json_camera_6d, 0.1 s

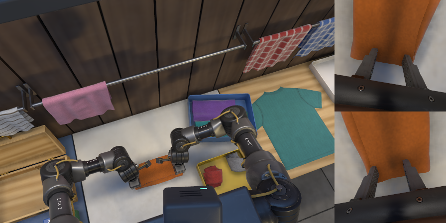R 39 275 1251, -6 43 90, -31 -87 39, 46. L -153 331 1224, 4 40 92, 31 87 -39, 46. Camera 1284, 0 -42 -91
{"right": {"position": [0.039, 0.275, 1.251], "rotation": [-0.949, 0.257, -0.182, -0.310, -0.866, 0.393], "gripper": 0.046}, "left": {"position": [-0.153, 0.331, 1.224], "rotation": [0.949, -0.303, 0.088, 0.313, 0.865, -0.392], "gripper": 0.046}}

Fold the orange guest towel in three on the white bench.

{"right": {"position": [0.041, 0.282, 1.257], "rotation": [-0.949, 0.257, -0.184, -0.310, -0.866, 0.391], "gripper": 0.046}, "left": {"position": [-0.151, 0.338, 1.230], "rotation": [0.949, -0.302, 0.087, 0.312, 0.866, -0.391], "gripper": 0.046}}
